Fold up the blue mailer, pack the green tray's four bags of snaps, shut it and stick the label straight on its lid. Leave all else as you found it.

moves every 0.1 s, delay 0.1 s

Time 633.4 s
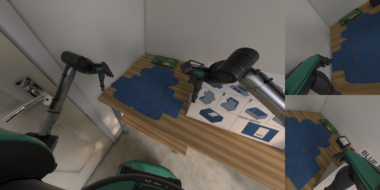C550 R552582323500600500520500598096t515488623i521606624m504606625r487607622l472604602e607568247 L444593353500600499479499402096t515512623i521394624m504394625r487393622l472396602e405588265 E512542

hold
Lt507496501i500497499m500499500
Lt537474501i501491496m500491499r500496499
Lt557443487i503475486m500478495r499487495l497496497
Lt549419467i505470479m500462483r497472485l494491493
Lt509413453i504473478m500465479r496470480l490484486
Lt485440464r496480484l491484485
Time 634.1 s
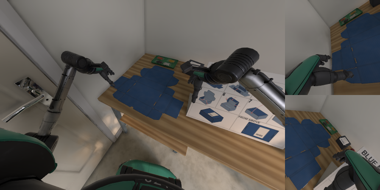C550 R552582323500600500520500598096t515488623i521606624m504606625r487607622l472604602e607568247 L444593353500600499479499402073t575459611i524372613m504369619r486378616l469393601e405588265 E512542

Li501495495r498491492l495493492
Lt488491496i501498497m501500500l498498497
Lt494502506i502506505m501526518r500511509l499502501
Lt491511513i502516512m501583517r503558522l502525513
Lt484517516i503518513m501605475r506598494l511566504
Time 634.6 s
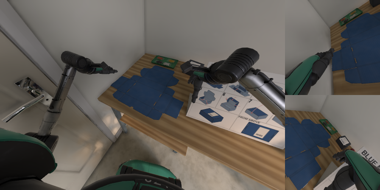C550 R552582323500600500520500598096t515488623i521606624m504606625r487607622l472604602e607568247 L444593353500600499479499402025t558399578i527364605m504355610r483360603l462383592e405588265 E512542

Lt479519514i502519510m501575444r507586451l516576471
Lt483509504i501511504m501528451r502543440l511548450
Lt490506501i500506501l507514463
Li500503500m500500493
Lt499504501i500499499m500499494l501500497
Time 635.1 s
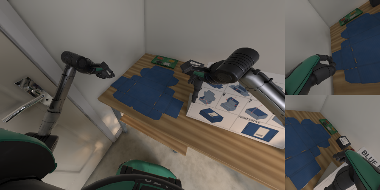C550 R552582323500600500520500598096t515488623i521606624m504606625r487607622l472604602e607568247 L444593353500600499479499402000t534418594i529391622m506460570r490463562l478463560e405588265 E512542

Rt507504501i500503499m500501500 Lt500502500r500500498
Rt537527501i501509496m500509499r500504499 Lt500501500l501500498
Rt558557487i503525486m500522495r499513495l497504497 Ll500500498
Rt549581466i505530479m500538483r497528485l494509493
Rt509586453i504527478m500535479r496530480l490516486 Ll500499499
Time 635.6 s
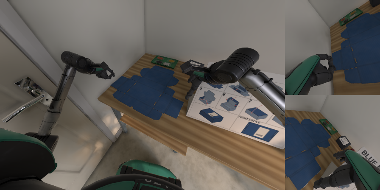C550 R552582323500600500520500598088t554513623i522616620m504617624r487612620l471605602e607568247 L444593353500600499479499402000t533422594i529390621m506460564r490463558l478464556e405588265 E512542

Rt485560464r496521484l491516485
Ri501505495l495508492
Rt488510495i501502497m501500500r499502498l498502497
Rt494498506i502494505m501470520r501488510l499498501
Rt491489513i502484512m501415515r503444521l502474513
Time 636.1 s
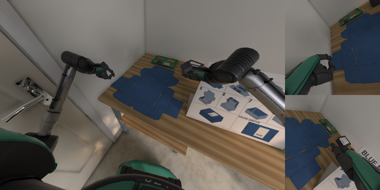C550 R552582323500600500520500598029t560601576i526638603m504652604r482643600l462618591e607568247 L444593353500600499479499402000t533422594i529390621m506460564r490463558l478463555e405588265 E512542

Rt484482516i503482513m501395473r506404495l511434504
Rt477481512i502481510m501426443r507413453l516424471
Rt484487508i501489504r501456440l511452451
Rt492494502i500494501l507486464
Rt499497501i500497500m500500493r501501488
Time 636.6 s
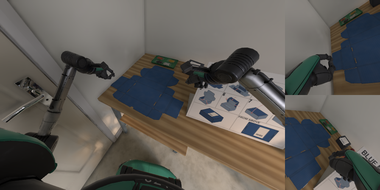C550 R552582323500600500520500598000t535581595i529610622m506539572r489536572l476536571e607568247 L444593353500600499479499402000t533422594i529390621m506460564r490463558l478463555e405588265 E512542

Rt499499499i500501499m500501495l501501497
R498507503502499498500r500500498l501500498 L504506511501501500500
R494519507505497494500t500500499 L511516529503503499500
R492528510508496492500t500500499l500500498 L516523543505505499500
R491530511509496492500 L518526547506505499500
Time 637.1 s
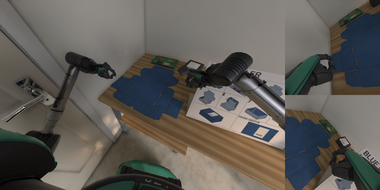C550 R552584324502600502519498598000t533578595i529609621m506540564r490537559l478537557e606569247 L445595356500600500478500403000t533422594i529390621m506460564r490463558l478463555e407588268 E512542

R494533513504497492500 L518525547506505498500
R500539516496499491500l500501499 L518525546506505498500
R504543519491500491500 L517526545506505498500
R504545519489501492500 L517529544506505499500
R503545514492501495500e486506511 L513533533505504499500
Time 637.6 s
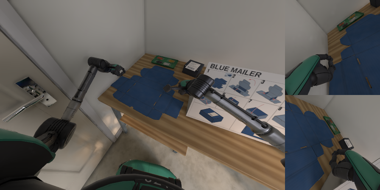C550 R550602331518598506513492599000t533578594i529610621m506540564r490537558l478537555e600574249 L454608380503600508469509405000t533422594i529390621m506460564r490463558l478463555e418587279 E512542

R502543507 L508537518
R502535502 L503534505
R501525500 L501526500
R496515498 L500516495
R489507496 L501508489
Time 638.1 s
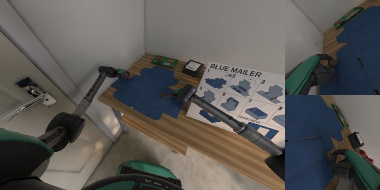C550 R552623335524597496514501599000t533578594i529610621m506540564r490537558l478538555e596578250 L459625391505599512465513407000t533422594i529390621m506460564r490463558l478463555e425586282 E512542

R487505491499499500500 L499503484
R489504487 L496502482500499500500i500501501
R492503480i503497502 L492501477i500502501
R492503473498498499500i503496502 L488501470499499500500
R490502469i503494503 L487501465499498500500i500504502
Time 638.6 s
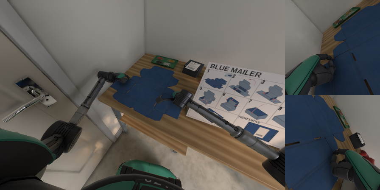C550 R547626331524597498513498599000t533578594i527616619m506540564r490537558l478538555e595580248 L457628383505599514466515407000t533422594i529387620m506460564r490463558l478463555e421591275 E512542

R490502468498498500500i503491504 L486501464i500505502
R490502468498498500500i503490504e507500489 L487501464499498501500
R490503468498497500500i502489504 L487501464
R490503468i501488504 L487501464499499500500i500505502
R490503468497498500500 L487502463499498500500i501505502
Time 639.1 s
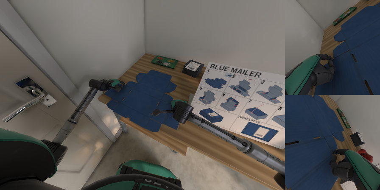C550 R542625316524597500510497599000t533578594i529614620m506540564r490537558l478538555e599581242 L451628365504599514469515406000t533422594i528389621m506460564r490463558l478463555e411595258 E512542

R491504471497498500500 L489502468
R493504477i501489503 L491502475
R496498485 L494495485
R500488492496499499500i501489504 L497486495
R503479498i501491503 L499477502
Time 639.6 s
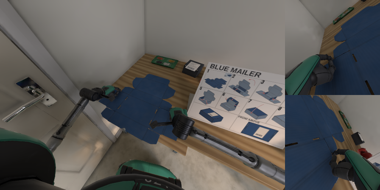C550 R538625304523597501508497600000t533578594i529609621m506540564r490537558l478538555e600582237 L446627351504599515471515406000t533422594i529391622m506460564r490463558l478463555e404594244 E512542

R504474501i500501500e504492508 L499474504i500498499e499498510
R504471511i499507498e502491514 L499480503i499497499
R506469527i499508498e498490521
R507467539i499505498 L499498500
R508466542 L500500500
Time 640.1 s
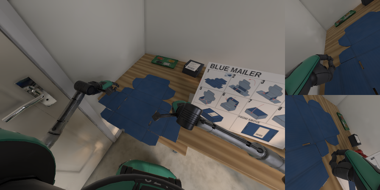C550 R540614306524597498507500600000t533578594i529607623m506540564r490537558l478538555e600578243 L445618352504599514471514405000t533422594i529391622m506460564r490463558l478463555e403593247 E512542

R505474531
R502487515 L500500500500499500500
R501497503
hold
hold
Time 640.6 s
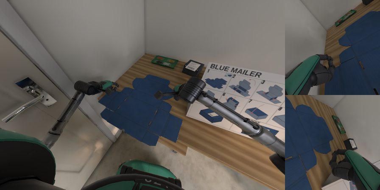C550 R543602321525597498507501600000t533578594i529610621m506540564r490537558l478538555e598575251 L445618352504599514472514405000t533422594i528391622m506460564r490463558l478463555e404593247 E512542

Rt502501501i500503499m500500501
Rt511506499i499511495m500498518r500498507l500499501
Rt518513494i499523486m499525554r499505538l500499519
Rt519519486i498525482m499582555r495548561l492522545
Rt513519481i498518485m499613514r493604532l481569539
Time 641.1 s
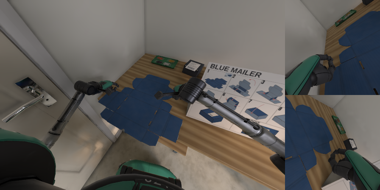C550 R543602321525597498507500600000t544584594i528622615m505539589r490534571l478536560e598575251 L445618352504599514472514405000t533422594i528391622m506460564r490463558l478463555e404593247 E512542

R500500500t508512483m500586482r494595503l480579513
Rt499507492i500506493m500528486l489554490
Ri500500499m500502498r499515489l499517490
Rt500499501i499482511m500487508r500502498l501506495
Rt502497503i497458514m500467511r501481509l502494503
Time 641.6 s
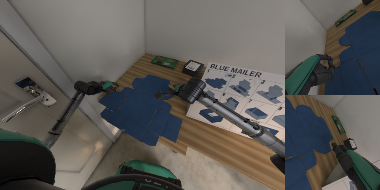C550 R543602321525597498507500600026t558603574i526642599m504647609r483638604l459614594e598575251 L445618352504599514472514405000t533422594i528391622m506460564r490463558l478463555e404593247 E512542

Rt504495504i497448504m500449505r503455511l505474507
Rt505495503i498461494m500456497r503450503l507459502
Rt506496502m500473491r502464494l506466496
Rt504497501i500494497
Rt502498501r501493496l501494497
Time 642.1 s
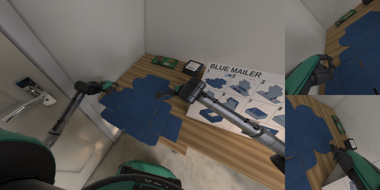C550 R543602321525597498507500600000t562598578i523582606m504588614r486586610l467576596e598575251 L445618352504599514471514405000t533422594i528391622m506460564r490463558l478463555e404593247 E512542

Rt502498501l501496497
Rt503488507r500498499
Rt504487507
Rt518476509
Rt529460507
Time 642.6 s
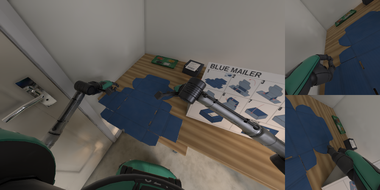C550 R543602321525597498507500600000t566590584i523580605m504584611r487579606l468568591e598575251 L445618352504599514471514405000t533422594i528391622m506460564r490463558l478463555e404593247 E512542

Rt526457506
Rt516453502
Rt505455502
Rt498458501
Rt496460496
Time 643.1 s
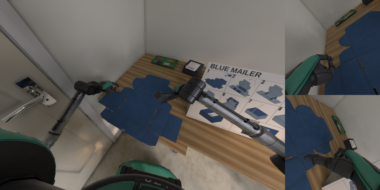C550 R543602321525597498507500600042t598526594i523580605m504584611r487579606l468568591e598575251 L445618352504599514472514405000t533422594i528391622m506460564r490463558l478463555e404593247 E512542

Rt490462495
Rt488473498
Rt485484504
Rt482492509
Rt479495511 B497498506
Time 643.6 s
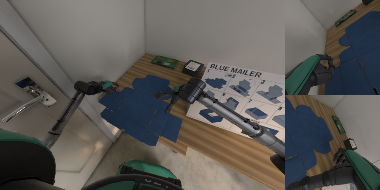C550 R543602321525597498507500600093t584474593i523580605m504584611r487579606l467568591e598575251 L445618352504599514472514405000t533422594i528391622m506460564r490463558l478463555e404593247 E512542

Rt479496510 B488494520
Rt477497509 B478488539
Rt475498508 B470483553
Rt477499506 B466480559
Rt478499503 L501498498 B467481557
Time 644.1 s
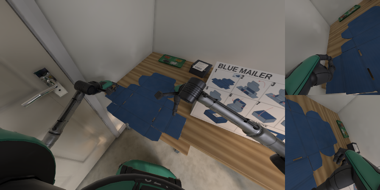C550 R543602321525597498507500600096t548468610i523580605m504584611r487579606l468568591e598575250 L445618352504599513472514405000t533422594i528391622m506460564r490463558l478463555e404593247 E512542

Rt478499501 B474485547
Rt483500500 B484491529
hold
hold
hold
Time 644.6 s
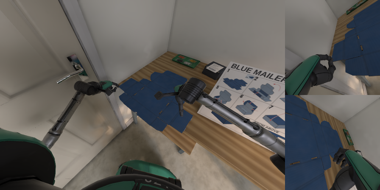C550 R543602321525597498507500600096t519469614i523580605m504584611r487579606l468568591e598575252 L445618352504599514471515405000t533422594i528391622m506460564r490463558l478463555e403593248 E512542

hold
hold
hold
hold
hold
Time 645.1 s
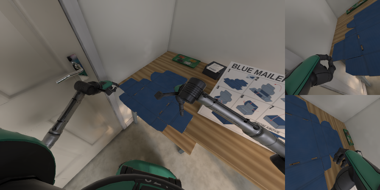C550 R543602321525597498507500600096t517469614i523580605m504584611r487579606l468568591e598575251 L445618352504599514471514405000t533422594i528391622m506460564r490463558l478463555e404593247 E512542

R514500517500504503500 L511499487499508500500
R527500533500508505500 L523498473499516501500
R535501541499509506500 L529498467499519501500
R534501542499509506500 L530498468499519501500
R534501543500510507500 L530498470498519501500
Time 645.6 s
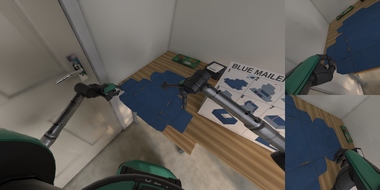C550 R551603332519598495516502599096t517469614i523580605m504584611r487579606l468568591e598574252 L452617343505599512455513412000t533422594i528391622m506460564r490463558l478463555e400591244 E512542

R534501543500510507500 L530498470498520501500
R535500543500510506500e494490516 L530499470498520500500
R534500543500509506500e492488519 L531499470498520500500
R534501543500509506500e488488521 L531500471498519501500
R534501543500510506500e484486523 L529503472498518501500
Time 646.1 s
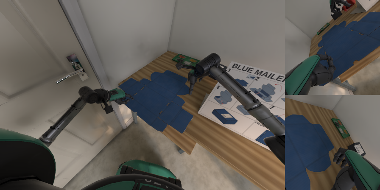C550 R567603352508599491531506595096t517469614i523580605m504584611r487579606l468568591e595570260 L467617329507599508430510430000t533422594i528391622m506460564r490463558l478463555e397589243 E512542

R534501543501510506500e481482526 L519515473499512500500
R531500540501509506500 L508526476500506500500
R520500525501506503500 L502526483
L500520492
L500516498
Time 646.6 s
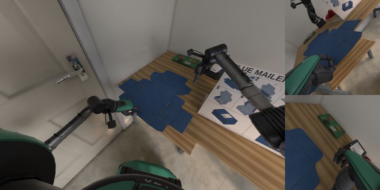C550 R583604373495599490545512589096t517469614i523580605m504584611r487579606l468568591e585561272 L477625315507600505416509446000t533422594i528391622m506460564r490463558l478463555e396588239 E512542

L500516500i501500500
L501516501
R499502500 L501516501499500500500i501500500
R497513497 L501510501
R494526493
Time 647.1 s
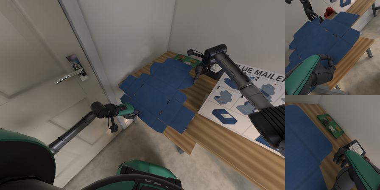C550 R584604374496599491546510588096t517469614i523580605m504584611r487579606l468568591e585561272 L477633314507600505416509446000t533422594i529389621m506460564r490463558l478463555e397589238 E512542

R492533490t505499500 Li500501500
R491530488500499500500
R489520484500497500500t505499499 Li500502500
R488510479500496500500t505500499 Li500503501
R487504477500495500500t505500499 Li500503501
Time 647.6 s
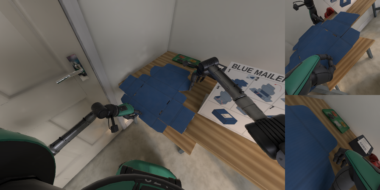C550 R579617368496599490544510589096t521468613i523580605m504584611r487579606l468568591e586569267 L477634315508600505416510446000t533422594i529388621m506460564r490463558l478463555e397589238 E512542

R488503479500495500500t508500500 L500500500
R492501487t508500500 L499492500i500503501
R497500495t505501500 L499483500e499500501
R499500500500499501500t501500500 L499478500i499501500
R500500500t502499500 L501478500500500500500i499500500
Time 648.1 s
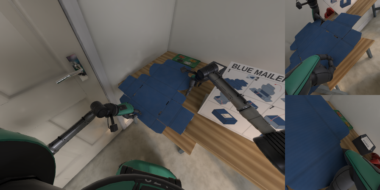C550 R574619360497599491538510592096t531468613i523580605m504584611r487579606l468568591e591573260 L477632314508600505416509446000t533422594i529392622m506460564r490463558l478463555e397589238 E512542

Rt503499500 L507481507501500499500i500498500
Rt503499499 L515485515502500497500
L522493523503500495500
Rt501497498 L528497528504500493500
L531499531505500493500
